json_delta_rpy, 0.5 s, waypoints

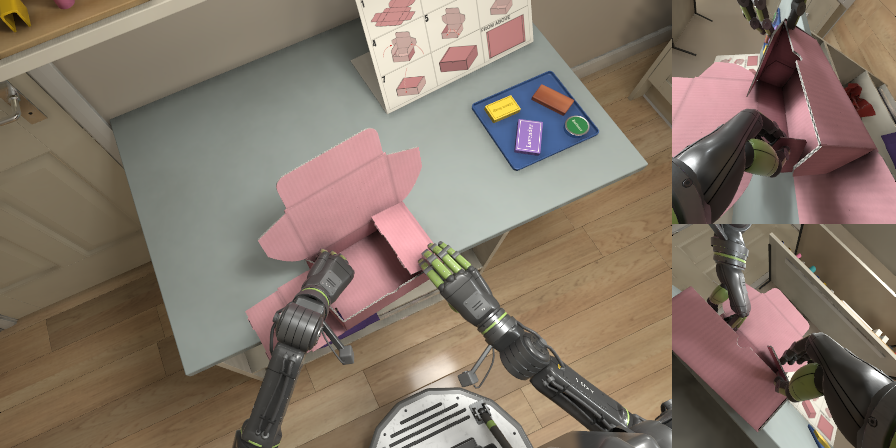R 426 -90 936, 82 9 -56, 51 31 80, 26, tips 15 38 123, 20 75 127, 4 84 126, -13 93 122, -28 94 107. L 515 95 895, 44 10 -89, -37 93 -8, 0, tips 15 -49 119, 19 -60 125, 4 -57 124, -12 -53 121, -28 -56 109. Base. Camera 215 115 1867, 38 -8 -92, -40 -91 -9

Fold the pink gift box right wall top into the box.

{"right": {"position": {"x": 4.6, "y": 1.5, "z": -4.6}, "rotation": {"roll": 0.4, "pitch": -1.1, "yaw": 1.1}, "grip": 0.22, "thumb": {"thumb_x": -0.2, "thumb_y": -6.2, "thumb_z": 0.4}, "index": {"index_x": 1.6, "index_y": -8.9, "index_z": -1.5}, "middle": {"middle_x": 0.1, "middle_y": -14.4, "middle_z": -0.8}, "ring": {"ring_x": 0.0, "ring_y": -27.6, "ring_z": 0.2}, "little": {"little_x": 0.2, "little_y": -26.6, "little_z": 2.5}}, "left": {"position": {"x": -2.3, "y": 1.4, "z": -14.8}, "rotation": {"roll": 0.9, "pitch": 1.5, "yaw": -0.1}, "thumb": {"thumb_x": 4.8, "thumb_y": -25.8, "thumb_z": -16.3}, "index": {"index_x": 0.7, "index_y": 22.8, "index_z": -9.9}, "middle": {"middle_x": 0.8, "middle_y": 8.7, "middle_z": -3.9}, "ring": {"ring_x": 0.0, "ring_y": 3.6, "ring_z": -1.9}, "little": {"little_x": -0.2, "little_y": -0.1, "little_z": 0.0}}, "base": {"forward": 0.0, "left": 0.1, "turn_left": 0.0}}
